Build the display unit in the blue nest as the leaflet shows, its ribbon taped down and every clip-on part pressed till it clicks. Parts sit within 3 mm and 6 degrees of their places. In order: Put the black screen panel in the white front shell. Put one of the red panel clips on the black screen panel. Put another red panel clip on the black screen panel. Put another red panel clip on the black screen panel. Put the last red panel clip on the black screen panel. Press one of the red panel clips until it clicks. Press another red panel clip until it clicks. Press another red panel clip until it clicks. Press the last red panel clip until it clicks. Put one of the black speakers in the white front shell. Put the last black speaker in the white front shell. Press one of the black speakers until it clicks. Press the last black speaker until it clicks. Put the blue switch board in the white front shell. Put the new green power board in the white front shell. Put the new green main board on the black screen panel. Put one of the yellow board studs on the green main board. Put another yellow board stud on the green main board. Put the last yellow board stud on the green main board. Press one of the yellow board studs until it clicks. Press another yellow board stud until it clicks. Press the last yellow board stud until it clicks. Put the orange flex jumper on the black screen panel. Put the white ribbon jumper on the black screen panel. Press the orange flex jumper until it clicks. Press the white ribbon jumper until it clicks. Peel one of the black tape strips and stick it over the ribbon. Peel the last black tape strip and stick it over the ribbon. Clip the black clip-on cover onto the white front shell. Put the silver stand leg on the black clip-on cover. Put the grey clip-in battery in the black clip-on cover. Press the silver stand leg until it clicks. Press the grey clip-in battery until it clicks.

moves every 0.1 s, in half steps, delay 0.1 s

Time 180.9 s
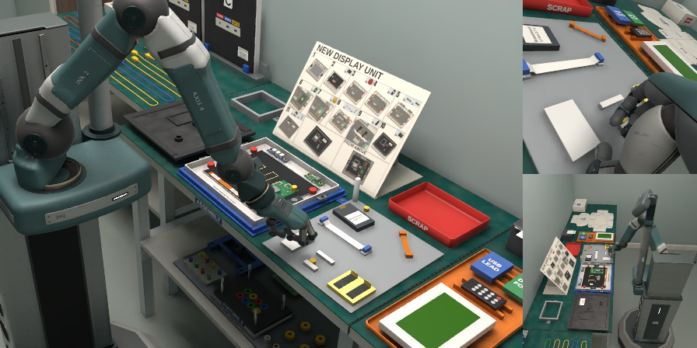C533 R520717531508598520593500462014t517527606i517567607m506544574e444590532

B440500500
B446500500
B453500500
B462500500
B471500500
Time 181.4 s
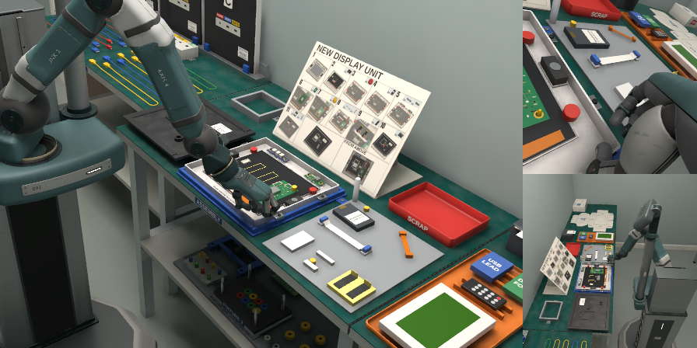C533 R503717553509598520593500462014t517527606i517567607m506544574e427590554

B480500500
B490500500
hold
hold
hold
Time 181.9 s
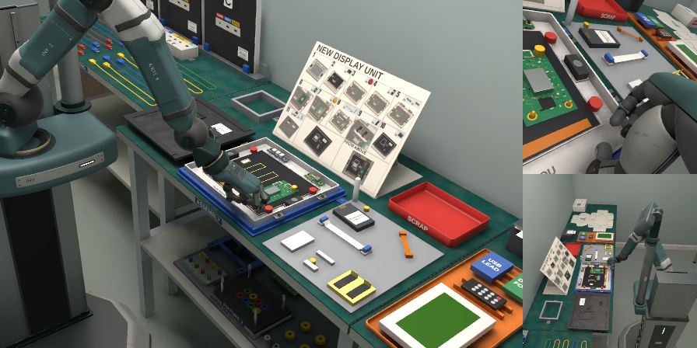C533 R500717557508598520593500462014t517527606i517567607m506544574e424590558

hold
R516500477500504500500
R538500451500510500500
R554500429500514500500
R564500416500516500500
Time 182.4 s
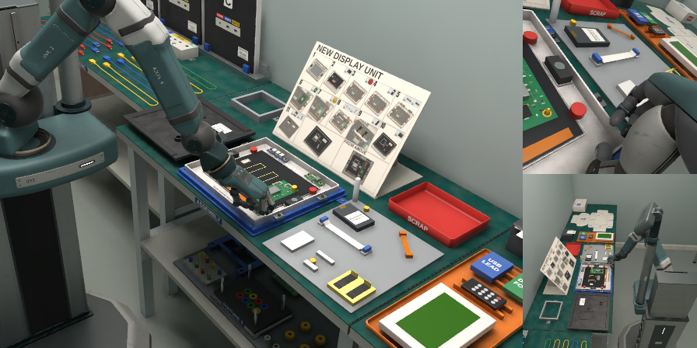C533 R507717548509598520590500457014t517527606i517567607m506544574e427593555

R570500408500516500500
R571500404500514500500
R568498407499514497500
R563500414499512497500
R549502432499510497500
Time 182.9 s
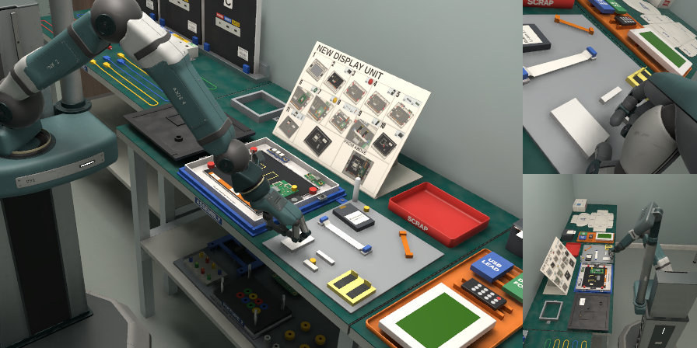C533 R526717524512597519584500445014t517527606i517567607m506544574e435604545

R534504451
R515504474500504500500
R504502491500502500500
hold
hold
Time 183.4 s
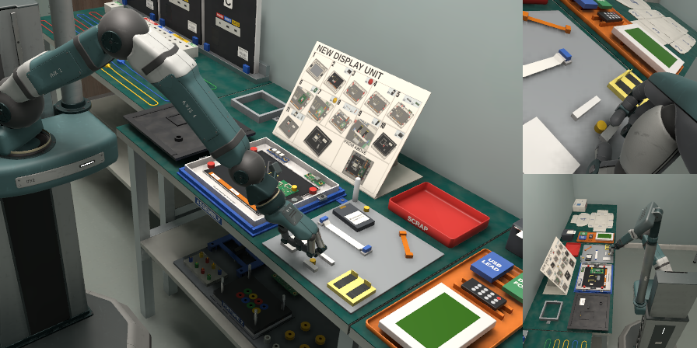C533 R530718518513597519582500442014t517527606i517567607m506544574e437608542

R520498489508514492500
R538500482516524487500
R530512487513518490500
R509522495
R498516499
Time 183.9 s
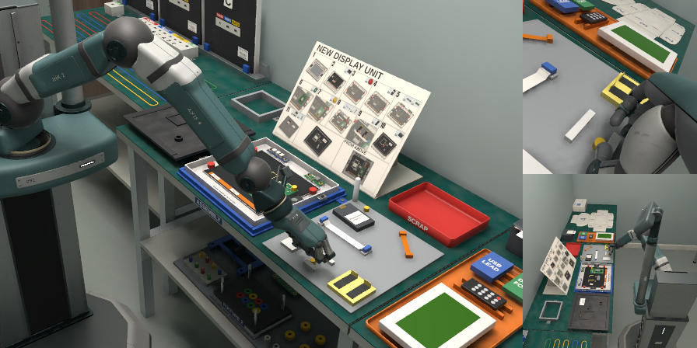C533 R536720515522595524574500433014t517527606i517567607m506544574e440612540

hold
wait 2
Rt500505500i500496500
hold
Ri500495500
Ri500495500
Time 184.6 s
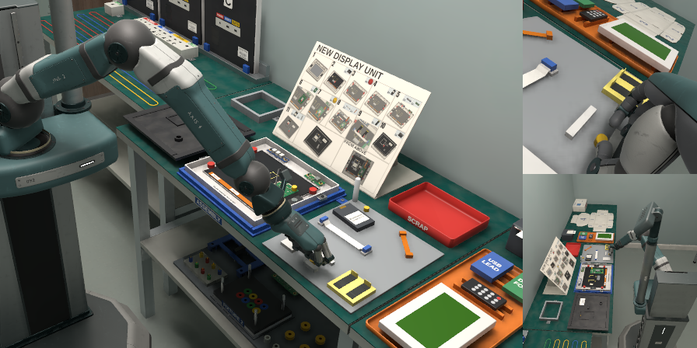C533 R536721515522595524574500433008t517531606i518564607m506544574e440613540

hold
Rt500497500i501495500
Rt500496500i501495500
Ri501495500
Ri500495500
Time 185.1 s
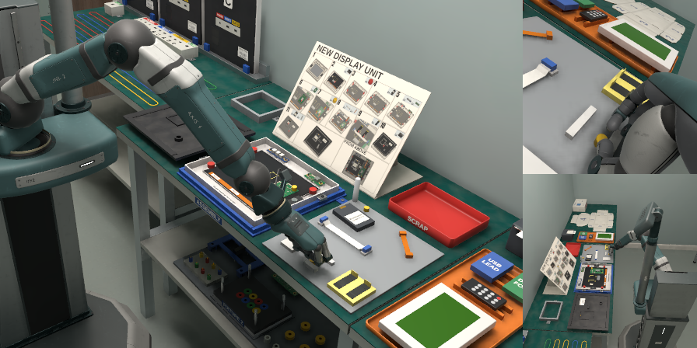C533 R536721515522595524574500433006t517529606i519557608m506544574e440613540

Ri500495500
Ri500498500
Rt500503500i500499499m500500499
Rt500504501i500498500m500500501
Rt500504500
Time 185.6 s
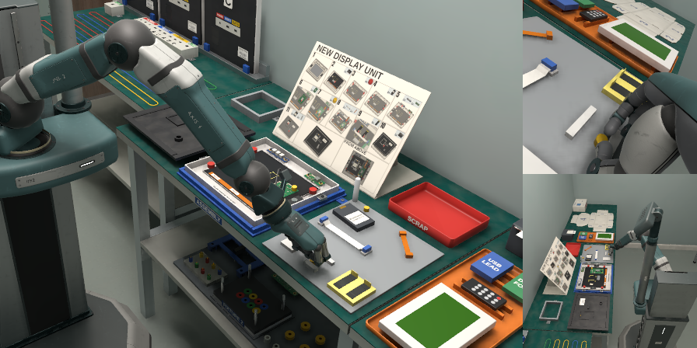C533 R536721515522595524574500433004t517530606i519553607m506544573e440613540

Rt500505500
Rt500505500
Rt500505500
Rt500504500
R500490500t500504500
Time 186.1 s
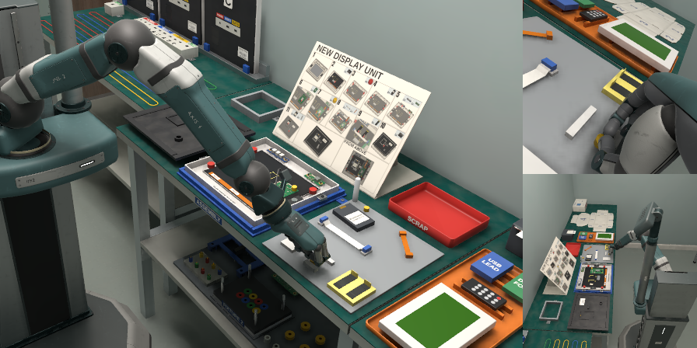C533 R536721515522595524574500433000t517537607i519551608m507543574e440613540

R500474500t500505500
R495464513500498500500t500505500
R482462536500496500500t500501499i500498499m500500499
R467468567500490500500t501501498i501497498m500500497
R452480597500486500500t501501498
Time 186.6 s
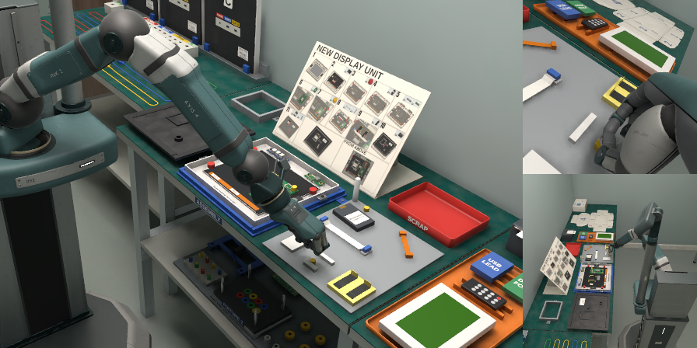C533 R533713521521595524576500435000t517540607i519552608m507543574e435604545

R444492615500482500500m500500497
R442498625500480500500m500500497
R441500627502478501500t500502499m500500497
R442500625501478503500
R449500611501480503500
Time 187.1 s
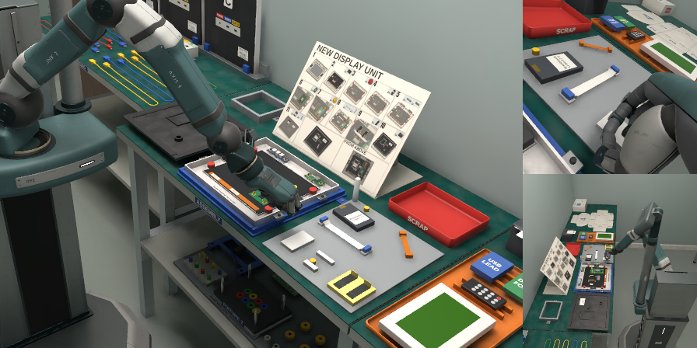C533 R518712552517595527586499449000t518540606i520551608m507544569e427594557

R461502588502484501500
R476502557500490500500
R491500527
hold
R500500504500500500500
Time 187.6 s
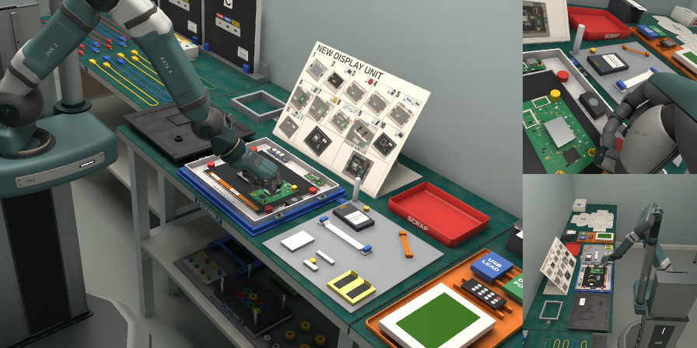C533 R510712567514595529591500458000t518540606i520551608m507544569e425591562

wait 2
Rt500501499
Ri500499499
Rt500498503i499503505
Rt500485514i496521517m500500501
Rt498466519i495542518m500500502
Rt498457514i497545510m500500505
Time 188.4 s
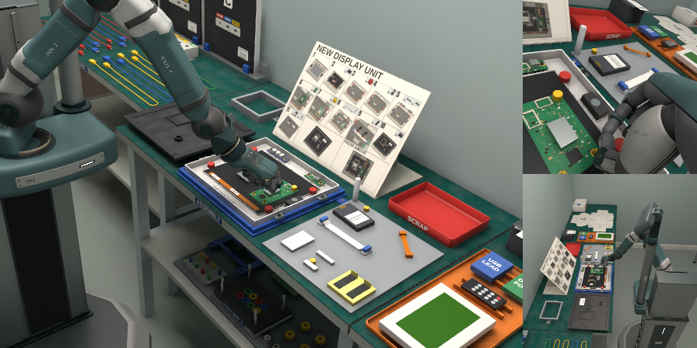C533 R510712568514595529591500459006t518532615i517563620m507543569e425591562

Rt499466505i500531501
Rt500481499i501513498
Rt499490498i500507498
hold
hold
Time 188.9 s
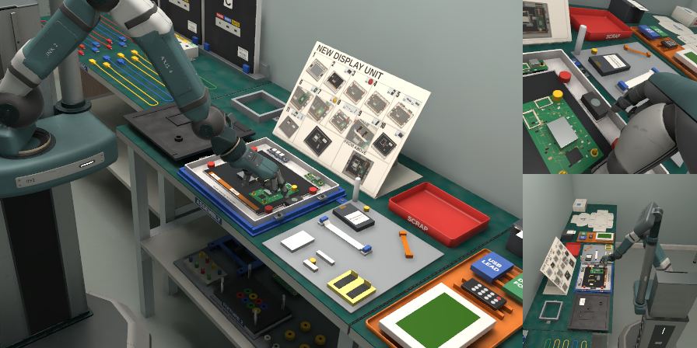C533 R510712568514595529591500459069t515490624i515603624m507543574e425591562

hold
hold
hold
R511500470500506500500t500512501i500486501
R523500436500512500500t500516502i500483502
R533500407500518500500t500515501i500485501
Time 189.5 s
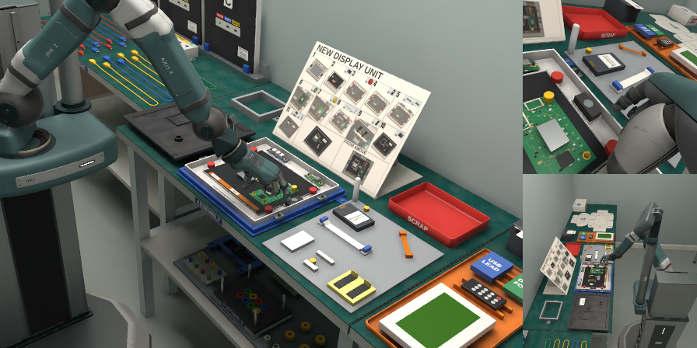C533 R513712561515595529589500454056t515497625i515594625m507544574e426592560

R540498391500522500500t500511500i500487500
R542500381500522500500t500510500i500488500
R542500376500522500500t500511500i500488500
R541500378500520500500t500511500i500488500
R537502388500518500500t500509500i500488500
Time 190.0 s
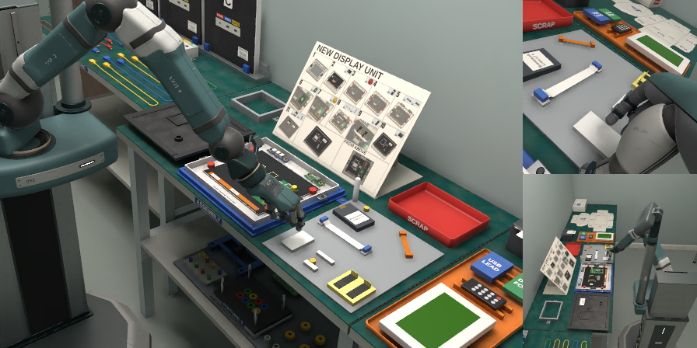C533 R525712531520595526578501438030t515514625i515575625m507544574e431599548

R528508410498514499500t500509500i500495500
R518514438498508499500t500509500i500496500
R508510466t500501499i500495499
Rt500502499i500493499m500500498
R499498497501502498500t500502500i500499500m500500501
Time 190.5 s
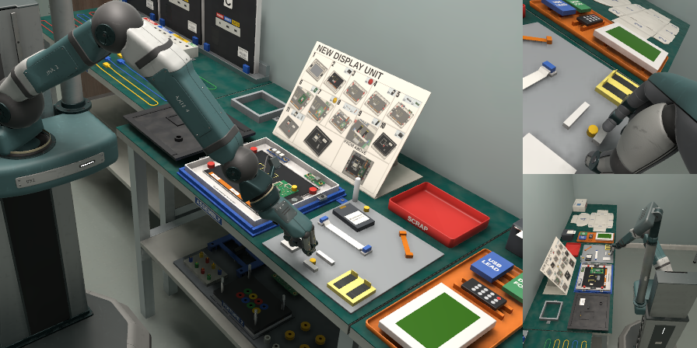C533 R529714517521595524574500433017t515522624i515565625m507543573e434604542

Rt500506500i500499500m500500499
Rt500503500i500503500m499500502
R503502497t500502500i500498500m499500500
R527516494498498499500i500502500m500500501
R547530492
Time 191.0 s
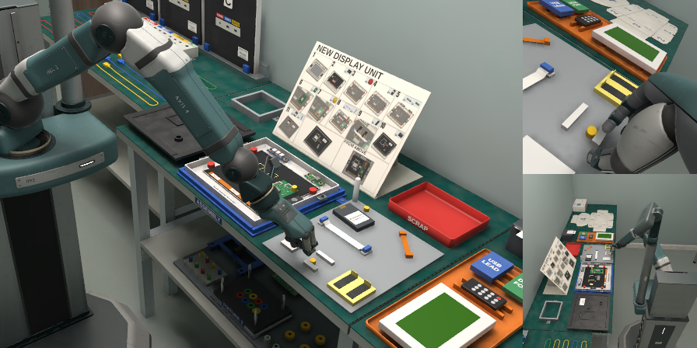C533 R532715516522594524574500432012t515527624i515565625m506543574e436607541

R537534494
R512528498500500500500
R500514500
hold
hold
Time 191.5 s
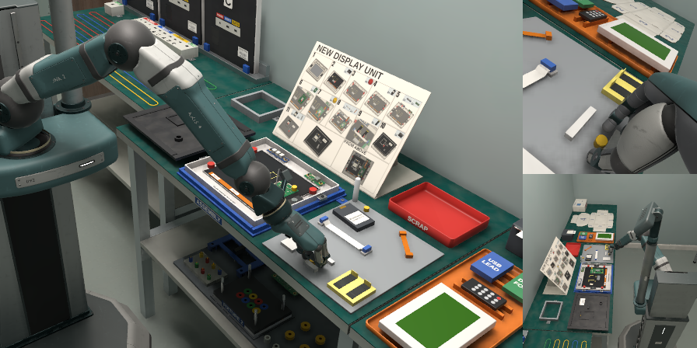C533 R536721515522595524574500433013t515527624i515567625m507543574e440613540

hold
Rt500505500i500496500
hold
Rt500506500
Rt500505500i500496500
Rt500505500
Rt500506499i500496500
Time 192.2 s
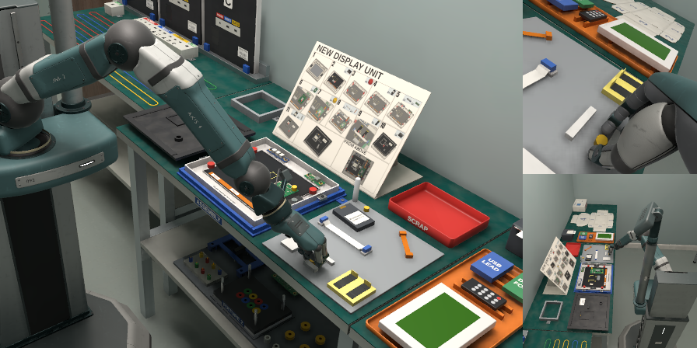C533 R536721515522595524574500433007t515531625i515562625m507543574e440613540

Rt499501499i500496500
Rt499500499i500496500
Rt499503499i500499500
Rt500507499i500498499m500500498
R498492499t500507499m500500497
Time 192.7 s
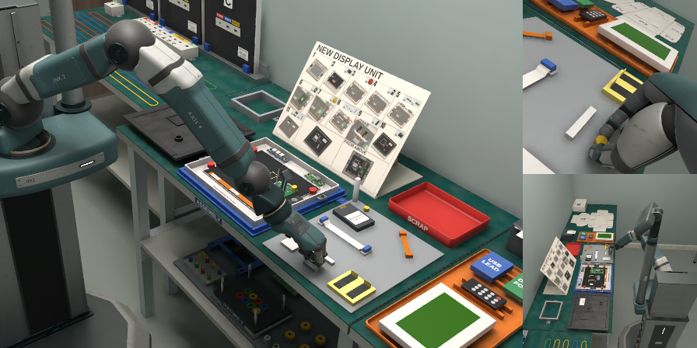C533 R536721515522595524574500433004t516532624i516559626m507543574e440613540

R498476499
R495462513500498500500i500497499m500500497
R482460536500494500500t500504499i501496499m500500497
R469466567500490500500
R454480598500486500500
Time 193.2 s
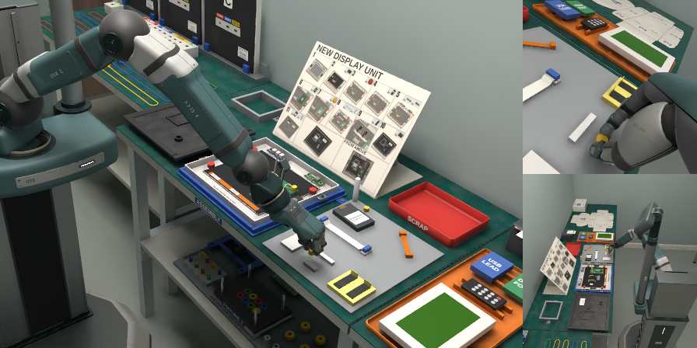C533 R533714520522595524576500435002t516535624i516560625m507544570e435604544

R444492615500482500500
R440498625500480500500
R442500627501480503500
R442500625501478503500
R450502611500480500500
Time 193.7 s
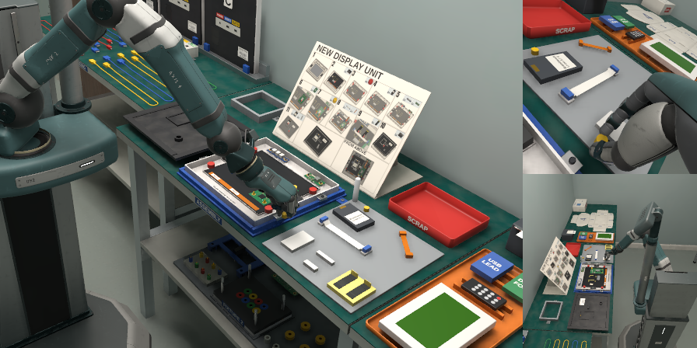C533 R518712552517595528586500449002t516534624i516560625m507544569e427594557

R461502588502484501500
R476500557502490501500
R491498527
R498500510
hold
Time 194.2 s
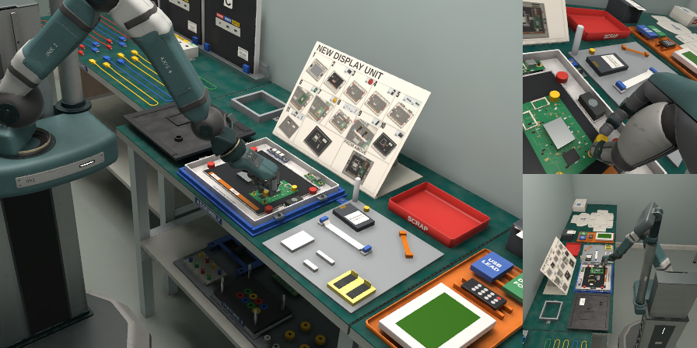C533 R511712567514594529591499458002t516534624i516560625m507544569e425591562

hold
hold
R498512499
R498522499
R498528499
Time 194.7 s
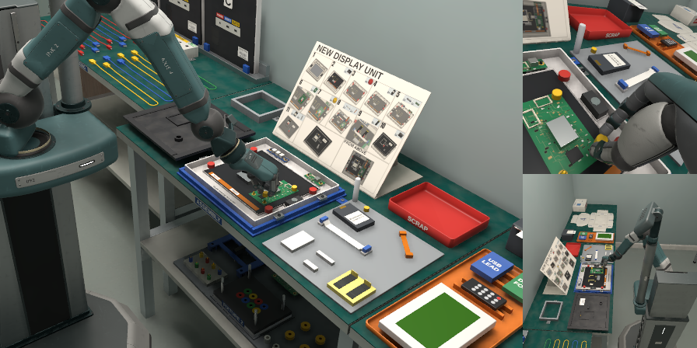C533 R510714568514594530591500458002t516534624i516560625m507544569e427593562

R500526500
R500516500
hold
R498502499
hold
Rt501503499i500497499
